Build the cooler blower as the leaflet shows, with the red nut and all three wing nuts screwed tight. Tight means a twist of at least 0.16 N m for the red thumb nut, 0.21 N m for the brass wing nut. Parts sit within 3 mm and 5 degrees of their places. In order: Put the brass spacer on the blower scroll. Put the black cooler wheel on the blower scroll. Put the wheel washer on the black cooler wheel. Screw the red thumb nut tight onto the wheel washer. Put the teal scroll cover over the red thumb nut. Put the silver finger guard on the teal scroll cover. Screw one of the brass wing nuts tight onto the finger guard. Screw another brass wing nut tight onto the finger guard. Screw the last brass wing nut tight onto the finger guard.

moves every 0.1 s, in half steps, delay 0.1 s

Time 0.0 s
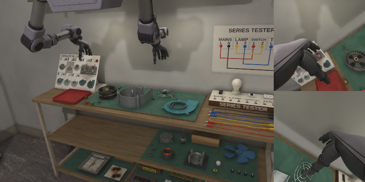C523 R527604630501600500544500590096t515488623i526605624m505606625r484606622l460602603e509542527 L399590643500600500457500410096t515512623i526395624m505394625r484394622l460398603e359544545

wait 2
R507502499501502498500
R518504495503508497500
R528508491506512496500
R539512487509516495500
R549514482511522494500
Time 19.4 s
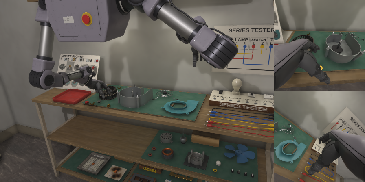C523 R571585537500600500543500590096t515488623i526605624m505606625r484606622l460602603e562548433 L437644588555581479479489403096t515512623i526395624m505394625r489460566l473462559e380581500

hold
L502502501502506505500t500492501i500503501m500504500
L503504499506514511500t500488501i499507501m500507500
L504506500510526517500t500487501i499510501m500510500
L505510498514536524500t500489500i499510500m500510500
L507514499519544530500t500490500i499509499m500511500
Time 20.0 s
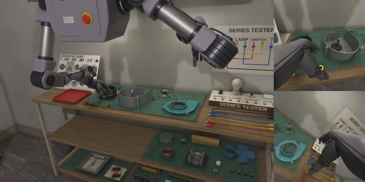C523 R571585537500600500543500590096t515488623i526605624m505606625r484606622l460602603e562548433 L437645588544587477467491406081t515499624i525404626m505403625r489460566l473462559e383582502

L509516495524552535500t500489500i499509500m500511500
L510518493527554532500t500489500i499509500m500511500
L508518492531554529500t500494500i499510500m500510500
L507516494529548524500t500497500i499511500m500510500
L504514495527540518500t500497500i500505500m500505500
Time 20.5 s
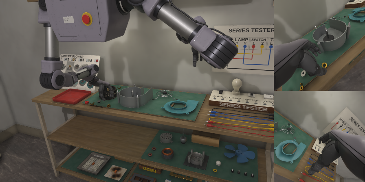C523 R571585537500600500543500590096t515488623i526605624m505606625r484606622l460602603e562548433 L438650587509599488430498429050t515485624i523420625m505420625r489460566l473462559e394584501

L502512496519528511500i500504500m500504500
L500508496513520506500t500497500
L501504498505508502500i500503500m500502500r500500499
Lt499500500i500501500r500501500
L500500500500500500500t500499500r500501500
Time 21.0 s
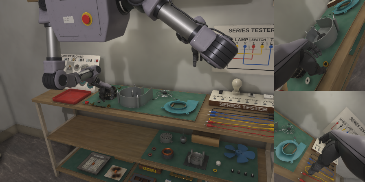C523 R571585537500600500543500590096t515488623i526605624m505606625r484606622l460602603e562548433 L438652586500600500418500443041t515482624i523426625m505426625r489460566l473462559e395584500

L500500500i500499500
Lr500499500
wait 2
L500518500
L499538502501500503500
L499546502
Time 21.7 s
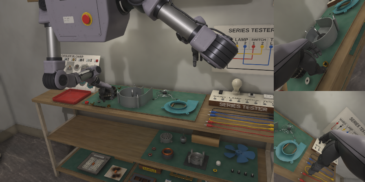C523 R571585537500600500543500590096t515488623i526605624m505606625r484606622l460602603e562548433 L438654586500600499418500443040t515481624i523426626m505426625r489460566l473462559e396584501

L500542500
L498530499
L498518499
L500510500
hold
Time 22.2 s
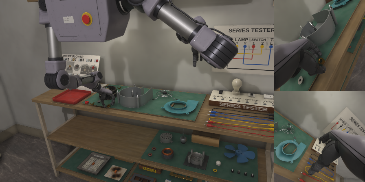C523 R571585537500600500543500590096t515488623i526605624m505606625r484606622l460602603e562548433 L438663587499600500417500444040t515481624i523426625m505426625r489460566l473462559e396585503

hold
Lm500499500
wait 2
L498500499t500497500i500503500m500504500
Lt500493500i499507500m500507500
L500500500t500490500i499510500m500510500
Lt500489500i499511500m500510500
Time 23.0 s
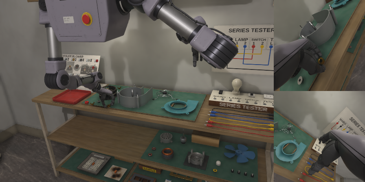C523 R571585537500600500543500590096t515488623i526605624m505606625r484606622l460602603e562548433 L438662587499600500417500444028t515474624i522432626m505433625r489460566l473462559e396585503

L501500498t500497499i500502499m500502499
Lt500493498i500504499m500503499r500500498l500500499
Lt501488496i500506498m500505498r500500497l500500497
Lt501488497i499507498m500506498r500500497
Li499507498m500506498r500500497l500500498
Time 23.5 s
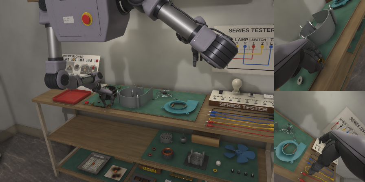C523 R571585537500600500543500590096t515488623i526605624m505606625r484606622l460602603e562548433 L438662587499600500417499444018t515469623i522436625m505437625r489460563l473462557e396585503

Lt501489497r500500497l500500498
L500496500m500506498r500500497l500500498
L500480500r500500497l500500498
L499460502
L503432508r500499497l500499498
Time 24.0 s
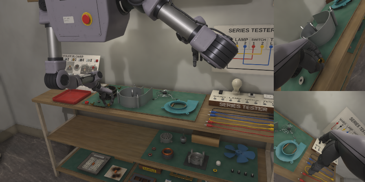C523 R571585537500600500543500590096t515488623i526605624m505606625r484606622l460602603e562548433 L438658587499600500417499444017t515469624i522436625m505438625r488459559l473462554e396584502

L506412516
L514402528500502500500
L519404541500504500500r500499499l500499499
L527416558500504500500
L528430565498504499500
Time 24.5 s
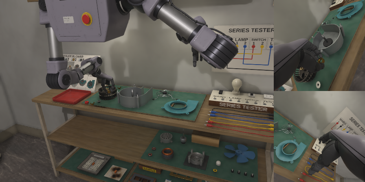C523 R571585537500600500543500590096t515488623i526605624m505606625r484606622l460602603e562548433 L442635595499600501416500445017t515469624i522437625m505438625r488458556l472461552e399585506

L526450560500504500500
L517472545500504500500
L510490522
hold
hold
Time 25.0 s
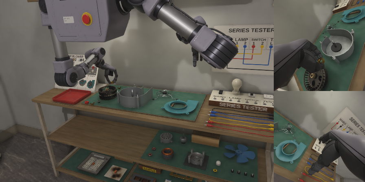C523 R571585537500600500543500590096t515488623i526605624m505606625r484606622l460602603e562548433 L446628605499600500415499447017t515469624i522437625m505438625r488458556l472461552e403587517

hold
B499500499
B495500490
B486500473
B477499455
B470499443
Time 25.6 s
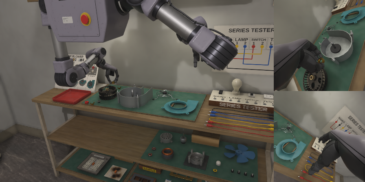C523 R572585528500600500548500588096t515488623i526605624m505606625r484606622l460602603e556548421 L450628602500600500413500451017t515469624i522437625m505438625r488458556l472461552e402587516

B468500437
B469500440
B475500451
L501498503 B483500468
B493500485
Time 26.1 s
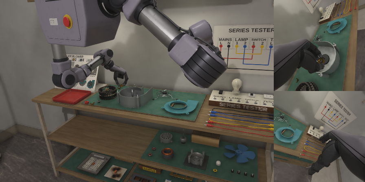C523 R570585489500600500564500577096t515488623i526605624m505606625r484606622l460602603e534548390 L465628585499600500405499470017t515469624i522436625m505438625r488458556l472461552e402587511

hold
hold
hold
hold
hold
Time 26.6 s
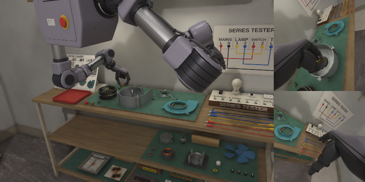C523 R569585488500600500565500576096t515488623i526605624m505606625r484606622l460602603e534548389 L466628585500600500404500471017t515469624i522436625m505438625r488458556l472461552e402587512

L503500503
L514502517500502500500
L528504534
L547510558500504500500
L555518568500506500500
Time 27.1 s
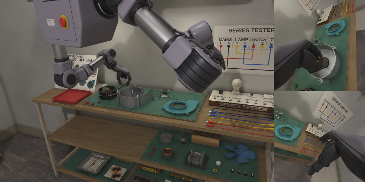C523 R569585487500600500565500576096t515488623i526605624m505606625r484606622l460602603e534548389 L470629589500600500404500472017t515469624i522437625m505438625r488458556l472461552e406587519

L547524558t502489497m500506497r500499500l500499499
L528528534501502498500
L510522511
L501508503
hold
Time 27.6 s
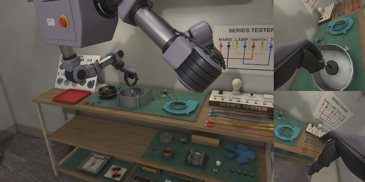C523 R569585487500600500565500576096t515488623i526605624m505606625r484606622l460602603e534548389 L479634600500600500403500475017t516469624i522437625m505438624r488457556l472460551e412586528

hold
hold
L499512502
L499522502500502500500
L499524502
L499520502
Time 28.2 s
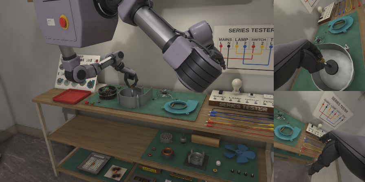C523 R569585487500600500565500576096t515488623i526605624m505606625r484606622l460602603e534548389 L478637600500600500403500476017t516469624i522437625m505438624r488457556l472460551e412586528

L499518502
L500518500
L500524500t500488497
L500532500
L500538500
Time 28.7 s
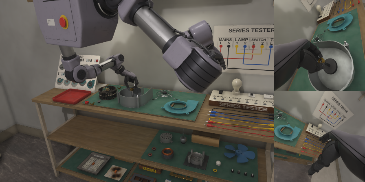C523 R569585487500600500565500576096t515488623i526605624m505606625r484606622l460602603e534548389 L478643600500600500403500476017t516469624i522437625m505438624r488457556l472460551e412586529

L500540500t500493498i500504499m500504499
L501542498
L500540500t500492498m500504498
L500538500t500490498i500505499m500505498
L500534500502500501500t500492498
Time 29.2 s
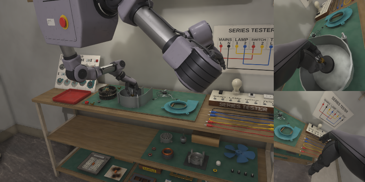C523 R569585487500600500565500576096t515488623i526605624m505606625r484606622l460602603e534548389 L479654600500600500403500476018t515470624i522436625m505438624r488457556l472460551e414586531

L500526500t501492498i500504499m500504498
L500516500
hold
L500502500
hold
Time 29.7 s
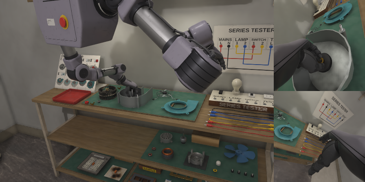C523 R569585487500600500565500576096t515488623i526605624m505606625r484606622l460602603e534548389 L478658600500600501403500476018t515470624i522437625m505438624r488457556l472460551e414586531

hold
Lt500496499i500502499m500502499
Lt500501500i500501500m500501500
Li500499500m500499500
Lt500501500
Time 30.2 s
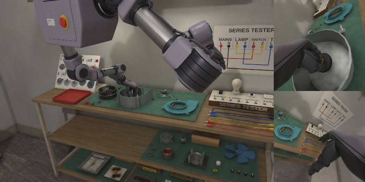C523 R569585487500600500565500576096t515488623i526605624m505606625r484606622l460602603e534548389 L479658600500600501403500476020t515471624i522436625m505437624r488457556l472460551e415586531

Lt500501500i500499500m500499500
Li500498500m500499500
Lt500506500i501494500m500495500
Lt500508500i501492500m500493500r500502504l500501504
Lt500508500i500495500r500501505
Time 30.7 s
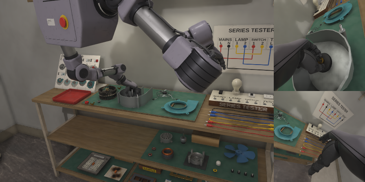C523 R569585487500600500565500576096t515488623i526605624m505606625r484606622l460602603e534548389 L479658600500600501403500476030t515475624i523430625m505432624r488457557l472460552e414586531

Lt500506500m500497501r500501505l500501504
Lr500501505l500501504
Lr500501504l500501504
Lt500498500r500501504l500501504
Lt501492499i500502500m500503499r500501501l500501501
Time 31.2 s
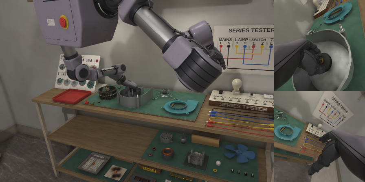C523 R569585487500600500565500576096t515488623i526605624m505606625r484606622l460602603e534548389 L478658600500600501403500476038t515481624i523428625m505429625r489459565l473462559e414586531

Lt501487498i500505499m500506498r500500497l500500498
L500490500t501488498i500505499m500504498r500500497
L500474500t499505501i500497500m500496501r500500502l500500501
L500458500
L500466500
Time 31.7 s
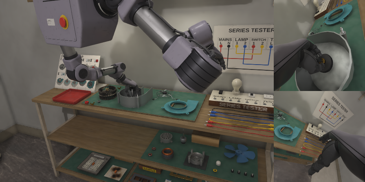C523 R569585487500600500565500576096t515488623i526605624m505606625r484606622l460602603e534548389 L478654600500600501403500476032t515475624i523429625m505429625r489460565l473462559e414586530

hold
L500498500
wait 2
L500490500
L500472500
L497450501
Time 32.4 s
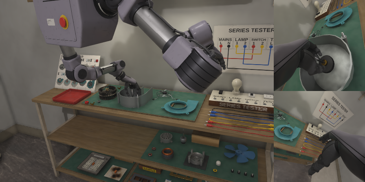C523 R569585487500600500565500576096t515488623i526605624m505606625r484606622l460602603e534548389 L478650600500600501403500476036t515478624i523427625m505428625r489460566l473462559e413586529

L493432506
L478422514
L461416524
L443426534
L432440544
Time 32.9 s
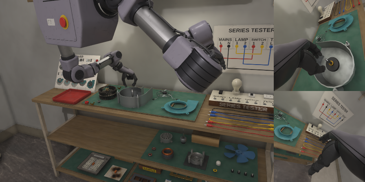C523 R569585487500600500565500576096t515488623i526605624m505606625r484606622l460602603e534548389 L473632603500600501403500476036t515478624i523427625m505428625r489460566l473462559e404586533

L420454552
L415470554
L413488553
L413502553
L413518553
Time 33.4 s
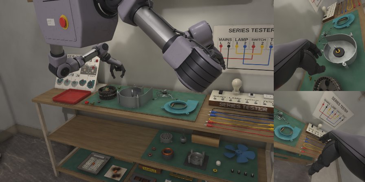C523 R569585488500600500565500576096t515488623i526605624m505606625r484606622l460602603e534548389 L452623617500600501403500476036t515478624i523427625m505428625r489460566l473462559e379578548

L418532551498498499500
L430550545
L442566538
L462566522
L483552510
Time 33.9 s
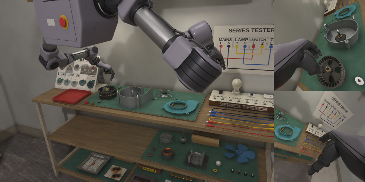C523 R569585488500600500565500576096t515488623i526605624m505606625r484606622l460602603e534548389 L433635629500600500403500475036t515478624i523427625m505428625r489460566l473462559e372572555

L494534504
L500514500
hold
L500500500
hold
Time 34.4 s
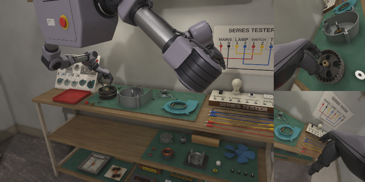C523 R569585487500600500565500576096t515488623i526605624m505606625r484606622l460602603e534548389 L432641630500600500403500475036t515478624i523427625m505428625r489460566l473462559e374573555

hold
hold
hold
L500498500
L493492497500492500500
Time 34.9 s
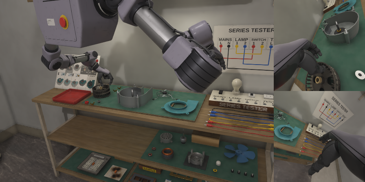C523 R569585487500600500565500576096t515488623i526605624m505606625r484606622l460602603e534548389 L432641630500600500403500475036t515478624i523427625m505428625r489460566l473462559e374573555

L485482495500484500500
L472468490499472502500
L463452486499460502500
L452442481500450500500
L448436479500446500500
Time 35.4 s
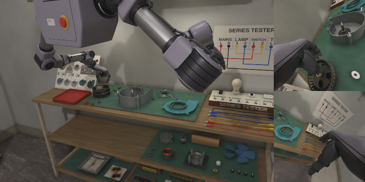C523 R569585488500600500565500576096t515488623i526605624m505606625r484606622l460602603e534548389 L425633627499600500412499452036t515478624i523427625m505428625r489460566l473462559e358568549

L453440482501450498500
L461448485501456498500
L470464489500468500500
L481478494500480500500
L493488497500490500500
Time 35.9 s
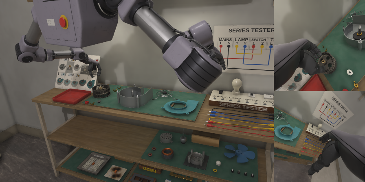C523 R569585487500600500565500576096t515488623i526605624m505606625r484606622l460602603e534548389 L415620623500600500436500423036t515478624i523427625m505428625r489460566l473462559e343555547

hold
hold
hold
B500499499
B502492492
B505478478
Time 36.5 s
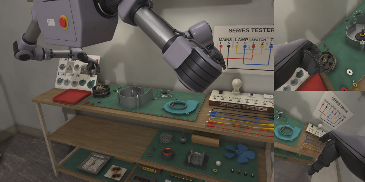C523 R570585487500600500565500576096t515488623i526605624m505606625r484606622l460602603e534548388 L415619623500600500438500422036t515478624i523427625m505428625r489460566l473462559e344555547

B509462462
B511450450
B512443443
B512445444
B511450450
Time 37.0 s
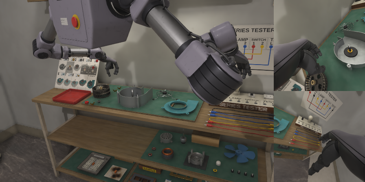C523 R590585455500600500576500565096t515488623i526605624m505606625r484606622l460602603e540548360 L459619613500600500426500432036t515478624i523427625m505428625r489460566l473462559e379555550

B509460460
B505476475
hold
hold
hold
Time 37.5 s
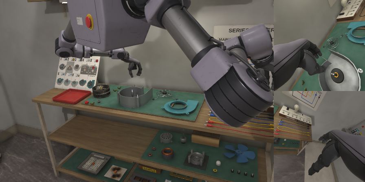C523 R600585432500600500583500556096t515488623i526605624m505606625r484606622l460602603e540548347 L486619603500600500420500440036t515478624i523427625m505428625r489460566l473462559e396555549

hold
hold
hold
L492500499500492500500
L484500497500484500500
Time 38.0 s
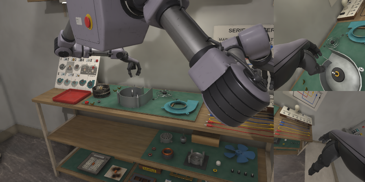C523 R600585433500600500582500557096t515488623i526605624m505606625r484606622l460602603e540548347 L485619604500600500420500440036t515478624i523427625m505428625r489460566l473462559e395554549

L471502496500472500500
L462504496500460500500
L450510493500448500500
L444512493500442500500
L449514493500446500500
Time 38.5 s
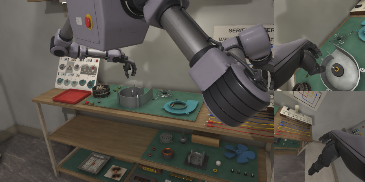C523 R600585433500600500582500557096t515488623i526605624m505606625r484606622l460602603e540548347 L475620603500600500445500417036t515478624i523427625m505428625r489460566l473462559e390553544

L457518494500454500500
L469522495500468500500
L481522498502482501500
L491514500502492501500
hold
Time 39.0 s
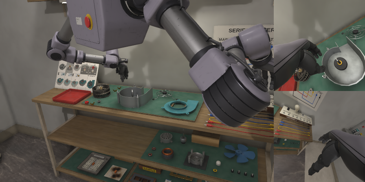C523 R600585433500600500582500557096t515488623i526605624m505606625r484606622l460602603e540548347 L467625602500600500473500404036t515478624i523427625m505428625r489460566l473462559e390557537

hold
hold
hold
B496503500
B485509500
B472517500
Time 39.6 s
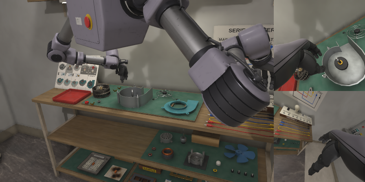C523 R598585433500600500582500557096t515488623i526605624m505606625r484606622l460602603e538548347 L465625602500600501473501404036t515478624i523427625m505428625r489460566l473462559e388557537

B462523500
B461524500
B468520500
B482511500
hold
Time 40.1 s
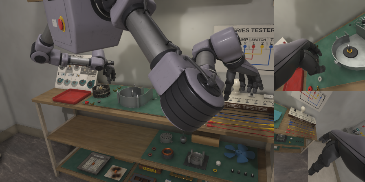C523 R577586432500600500582500557096t515488623i526605624m505606625r484606622l460602603e518548346 L444625601500600500473500404036t515478624i523427625m505428625r489460566l473462559e368557536

hold
hold
hold
hold
hold
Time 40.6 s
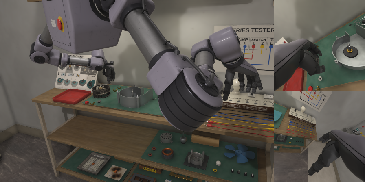C523 R579585432500600500582500557096t515488623i526605624m505606625r484606622l460602603e519548346 L445625601500600500473501404036t515478624i523427625m505428625r489460566l473462559e369557536

L489504515500498500500
L476508533500496500500
L462514555500494500500
L453520571500490500500
L445522580500490500500
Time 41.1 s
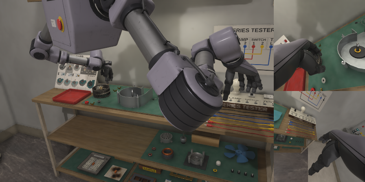C523 R578585432500600500582500557096t515488623i526605624m505606625r484606622l460602603e519548346 L438628611500600500477500403036t515478624i523427625m505428625r489460566l473462559e368552543

L443524584500490500500
L441526583500488500500
L444530582500488500500
L448532578502490501500
L451536570502490501500
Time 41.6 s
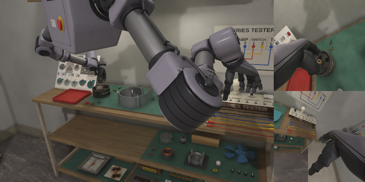C523 R578585432500600500582500557096t515488623i526605624m505606625r484606622l460602603e519548346 L424635633500600499487499401036t515478624i523427625m505428625r489460566l473462559e374553549

L465534550
L481530529502496501500
L492518514
hold
hold
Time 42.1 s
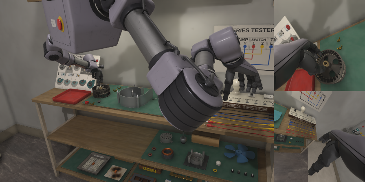C523 R578585432500600500582500557096t515488623i526605624m505606625r484606622l460602603e519548346 L418641640500600500490500400036t515478624i523427625m505428625r489460566l473462559e381558550

hold
hold
L501518498
L503536497
L504544495
L503536497
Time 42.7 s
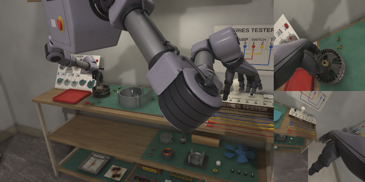C523 R578585432500600500582500557096t515488623i526605624m505606625r484606622l460602603e519548346 L419646640500600500490500401036t515478624i523427625m505428625r489460566l473462559e385563548

L500528500
L500518500
L500508500
hold
hold
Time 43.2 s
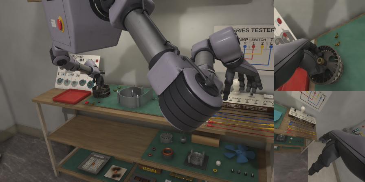C523 R578585432500600500582500557096t515488623i526605624m505606625r484606622l460602603e519548346 L419651640500600500490500401036t515478624i523427625m505428625r489460566l473462559e389566547

Lt500497500i500502500m500503500
Lt500493500i499505500m500507500
Lt500490500i499508500m500510500
Lt500489500i499510500m500511500
Lt500491500i499511500m500505500
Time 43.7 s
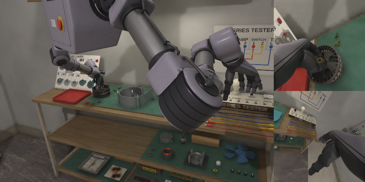C523 R578585432500600500582500557096t515488623i526605624m505606625r484606622l460602603e519548346 L419651640500600500490500400020t514470625i522435625m505437626r489460566l473462559e389566547

Lt501496499i500500499m500502499
Lt502485495i500503498m500507496r500500498l500500498
Lt503480492i500506497m500509495r500500497
Lt502482493r500500497l500500497
Lt502480493i499511497m500513495r500500497
